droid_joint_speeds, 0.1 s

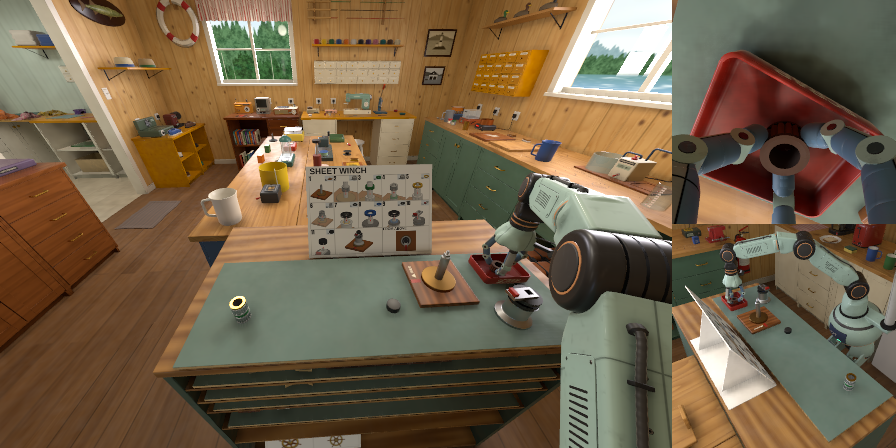R joints 30 38 55 6 77 -121, 537 -304 36, 1 0 -100, -1 100 0, 30, tips 0 -22 145, 20 12 146, -21 12 146. Torso joints 155. Base. Head -2 34. Camera 70 207 523, 82 -3 -57, -4 -100 0

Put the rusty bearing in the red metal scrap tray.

[0.00, 0.01, 0.01, 0.00, -0.02, 0.00, 0.89, 0.000, 0.000, 0.000, 0.000, 0.000, 0.000, 0.000, 0.000, 0.000, 0.000, 0.000, 0.000, 0.00, 0.00, 0.00]
